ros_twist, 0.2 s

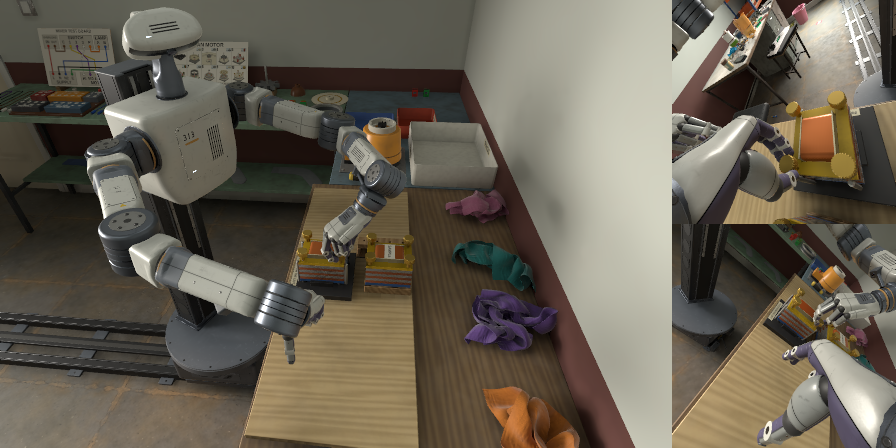R 628 -298 143, 0 1 -100, -41 91 0, 96, tips 15 -10 123, 24 103 125, 6 105 125, -10 40 66, -21 39 60. L 581 -44 132, 0 -1 -100, 59 81 -1, 17, tips 17 -30 124, 24 -62 125, 7 -62 125, -10 -43 56, -22 -42 51. Base. Camera 963 -698 807, -41 68 -61, 86 50 -2

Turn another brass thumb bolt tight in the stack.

right_twist: {linear: {x: 0.000, y: 0.000, z: 0.000}, angular: {x: 0.00, y: 0.00, z: 0.00}}
right_gripper: {position: 0.096}
right_thumb: {thumb_x: 0.000, thumb_y: 0.000, thumb_z: 0.000}
right_index: {index_x: 0.000, index_y: 0.000, index_z: 0.000}
right_middle: {middle_x: 0.000, middle_y: 0.000, middle_z: 0.000}
right_ring: {ring_x: 0.000, ring_y: 0.000, ring_z: 0.000}
right_little: {little_x: 0.000, little_y: 0.000, little_z: 0.000}
left_twist: {linear: {x: 0.001, y: 0.001, z: -0.001}, angular: {x: 0.02, y: 0.02, z: 1.63}}
left_gripper: {position: 0.018}
left_thumb: {thumb_x: 0.000, thumb_y: 0.094, thumb_z: 0.030}
left_index: {index_x: 0.005, index_y: -0.050, index_z: 0.015}
left_middle: {middle_x: 0.004, middle_y: -0.051, middle_z: 0.019}
left_ring: {ring_x: 0.000, ring_y: 0.000, ring_z: 0.000}
left_little: {little_x: 0.000, little_y: 0.000, little_z: 0.000}
cmd_vel: {linear: {x: 0.000, y: 0.000}, angular: {z: 0.00}}
